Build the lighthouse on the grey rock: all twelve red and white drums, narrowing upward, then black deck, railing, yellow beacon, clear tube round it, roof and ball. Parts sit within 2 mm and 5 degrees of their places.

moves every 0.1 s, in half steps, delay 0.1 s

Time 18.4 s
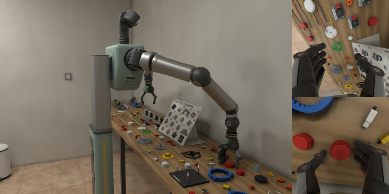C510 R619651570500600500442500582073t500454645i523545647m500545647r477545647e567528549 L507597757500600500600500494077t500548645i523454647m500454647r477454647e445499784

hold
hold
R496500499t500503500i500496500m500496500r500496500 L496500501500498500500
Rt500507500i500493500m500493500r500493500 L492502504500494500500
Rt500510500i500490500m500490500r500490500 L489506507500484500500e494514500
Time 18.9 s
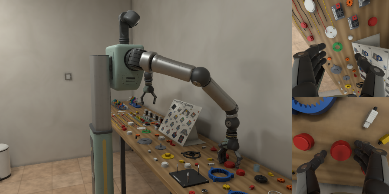C510 R618651570500600500442500582065t500457645i523540647m500540647r477540647e566528549 L506598757500600500600500497077t500548645i523454647m500454647r477454647e444500784

Rt500512500i500489500m500489500r500489500 L488506509500474500500
Rt500508499i500496500m500496500r500496500 L485508512500470500500
Rt500520495i500490498m500490498r500490498 L487510512501470498500
Rt500530490i500485497m500483496r500485497 L485512514500470500500
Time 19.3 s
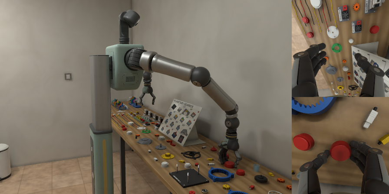C510 R618651570500600500442500582053t500466645i523532646m500536647r477532646e567528549 L504600760500600500599500517077t500548645i523454647m500454647r477454647e440503784

R498492499t500529490i500486497m500480496r500486497 L481512517500470500500
R498476499t500526492i500488498m500475495r500486497 L479514518500472500500
R496456501t500522494i500491498m500478496r500488498 L476516519500470500500
R489434507t500519495i500493499m500482497r500490498 L476516521502470501500
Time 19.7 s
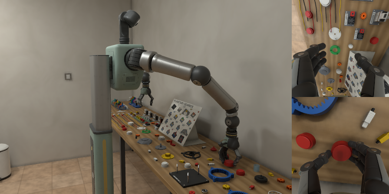C510 R618644570500600500442500582051t500468644i523528646m500537647r477529646e566525547 L499604764500600500591500542077t500548645i523454647m500454647r477454647e435506783

R480420514t500517496i500495499m500485498r500492499e492450468 L476516521502470501500
R461424531t500515497i500496499m500486498r500493499e490450469 L476516521500472500500
R445436546t500513497m500484497r500494499e487464472 L476518521500472500500
R431456556t500512498i500497500r500495499 L476516521501470498500
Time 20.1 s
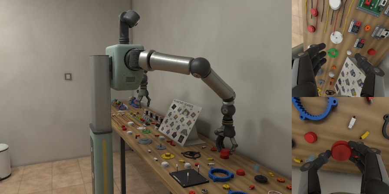C510 R609629579501600500442500582052t500467644i523528646m500537647r477530646e563515539 L494607769500600500580500561077t500548645i523454647m500454647r477454647e429508782

R424472564t500512498m500484498 L477516522501470498500
R416486568t500511498i500498500m500485498 L476518521500470500500
R418494570m500486498r500496500 L476518521500470500500
R416500570e513508522 L477516522500472500500
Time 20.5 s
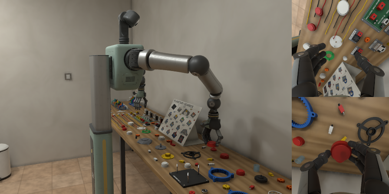C510 R591627594501600500442500582052t500466645i523528646m500536647r477529646e562515538 L489612774500600500564500577077t500548645i523454647m500454647r477454647e423511780

R418500570t500511498i500499500e519506530 L477516522500472500500
R418500568t500510498m500487498r500497499 L476516519500470500500e488498498
R416502570m500488498 L476516519500470500500
R418502568 L477516522500470500500
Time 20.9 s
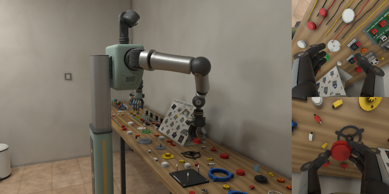C510 R573627609500600500442500582052t500466645i523528646m500536647r477529646e567517545 L484616779500600499545501589077t500548645i523454647m500454647r477454647e420511779

R416502568t500509498m500487498 L476518521502470501500
R418500568 L476516519502472501500
R416502568 L476516519500470500500
R418502568t500511498e525522590 L478516520501470498500
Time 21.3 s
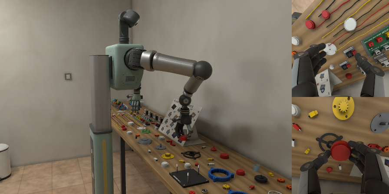C510 R555628625500600500443500582052t500466645i523528646m500536647r477529646e572522559 L480620784500600500523500597077t500548645i523454647m500454647r477454647e417512778

R416502568 L478516520501470498500
R419500567 L476514521500470500500
R418500568 L476514519500470500500
R416502568e500516623 L477516517500472500500e502490501
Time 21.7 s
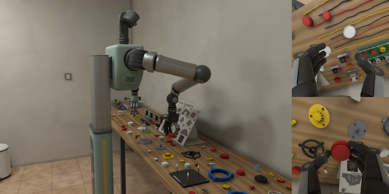C510 R537628641500600500443500582052t500466645i523528646m500536647r477529646e575529582 L475624789500600500500500600077t500548645i523454647m500454647r477454647e413513776

R419502567e493502631 L479516518500472500500e506488502
R419500567e481496636 L479514518502470501500
R419500567e470496632 L481512517502470501500
R419502567e460500624 L483510513500472500500
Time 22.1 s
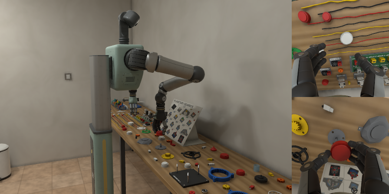C510 R521629654500600500442500582052t500466645i523528646m500536647r477529646e572528611 L471627793500600500481500598077t500548645i523454647m500454647r477454647e413511776

R419502567e453492619 L484508509500472500500
R420500565e444498609 L487506508500470500500
R425500560 L491506507500472500500
R441500547 L492504506500480500500
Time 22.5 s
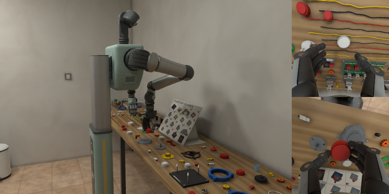C510 R504630669500600500443500582052t500466645i523528646m500536647r477529646e561529634 L468629795500600500460500592077t500548645i523454647m500454647r477454647e413511776

R459500532 L493502502500490500500
R480498514 L496500499e505494504
Le509492505
hold
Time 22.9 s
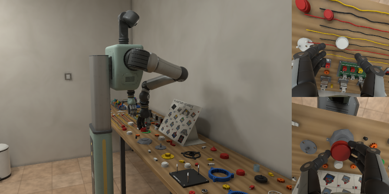C510 R498630674500600500442500582052t500466645i523528646m500536647r477529646e557530639 L467630796500600499455500590077t500548645i523454647m500454647r477454647e414510777

R501500498
hold
hold
hold
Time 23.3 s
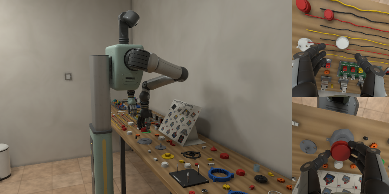C510 R498630674499600500442499582052t500466645i523528646m500536647r477529646e557530639 L467630796500600500456500590077t500548645i523454647m500454647r477454647e414510777

hold
R499500496
hold
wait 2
R499514502 L496520501t500497500i500503500m500503500r500503500
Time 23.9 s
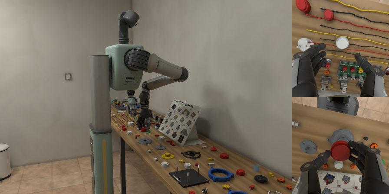C510 R498630674499600500442499582052t500466645i523528646m500536647r477529646e557531639 L467630796500600500456500590077t500548645i523454647m500454647r477454647e414510777

R500534506 L492546506t500493500
R501550509 L493574508t500499500i500501500m500501500r500501500
R502558511e482542498 L494588506t500496500i500502500m500502500r500502500
R502552507501500498500e484548490 L496576501t500501500i500501500m500501500r500501500
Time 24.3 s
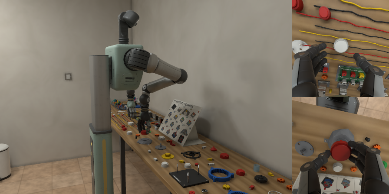C510 R499640676500600500442500582052t500466645i523528646m500536647r477529646e554537639 L466645798499600499456500590071t500545645i523456647m500456647r477456647e425512781

R500536500e489538490 L497550497e539522510
R499524496 L498522495
R498514495
R499506497 L501498498
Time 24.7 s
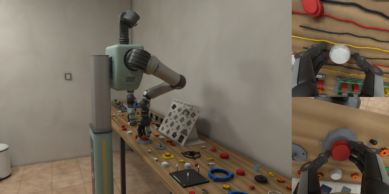C510 R499646676500600500443500582052t500466645i523528646m500536647r477529646e552543637 L466652798500600500456500590071t500545645i523457647m500457647r477457647e430515782

hold
Ri500498499
hold
L498498499
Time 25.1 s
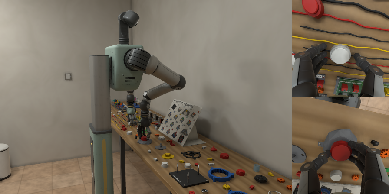C510 R499647676500600500443500582052t500466645i523528646m500536647r477529646e552543637 L466652798500600500456500590071t500545645i523457647m500457647r477457647e430515782

Lr500499500
Rt500506499i500499500m500493499r500499500 Lt500497500i500503500m500503500r500503500
R499500497498500499500t500501500i500500501m500499500r500499500 Lt500494500i500507500m500507500r500507500
Rt500499500i500501500m500501500r500501500 Lt500490500i500510500m500510500r500510500
L497498497t500489500i500511500m500511500r500512500
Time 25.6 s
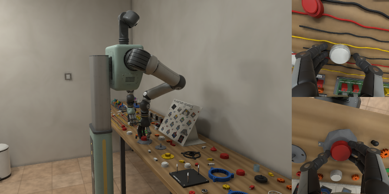C510 R499647676500600500442500582055t500464645i523528646m500537647r477529646e552543637 L466652798500600500456500590061t500541645i523462647m500462647r477462647e430515782

Rt500499500i500501500m500501500r500502500 Lt500493499i500503499m500503499r500503499
R499498497t500499500i500502500m500501500r500502500 L499498497t500479495i500510498m500511498r500510498
R499486497t500495500i500506500m500505500r500506500 L501496498501500498500t500469489i500515496m500517496r500515496
R500466500t500491500i500512500m500508500r500511500 Lt500469488i500516496m500521495r500516496
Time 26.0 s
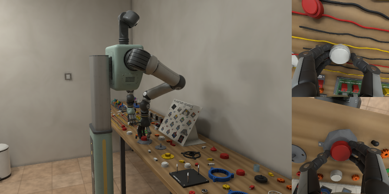C510 R499645676500600500443501582060t500462645i523532646m500540647r477534646e552543637 L466652798500600500456500590049t500531644i523472645m500464647r477473645e429515782

R508444494i500512501r500511501 L499482497t500472491i500515497m500526494r500513498
R523426483m500504500e533448491 L499462497t500477493i500513497m500523495r500510498
R544422471m500501500e547420483 L500438494t500480495i500511498m500519497r500508499
R566434458t500499500i500502500m500498500e557418461 L505414485t500482496i500508499m500517498r500506499
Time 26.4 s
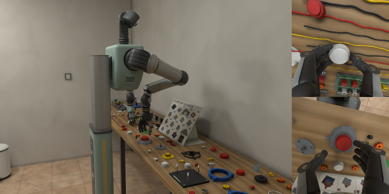C510 R504631673500600500442500582072t500455645i523542647m500545647r477543647e559531635 L466644798501600500456500590049t500531644i523473646m500464647r477474646e423512780

R581452446e560436432 L514408467t500484496i500507499m500517497r500504499
R589466441 L527414444t500485497i500506499
R593478442 L536432422t500487497i500505499m500514497r500503499
R596484441 L543452409t500488497i500504499m500515497r500502499
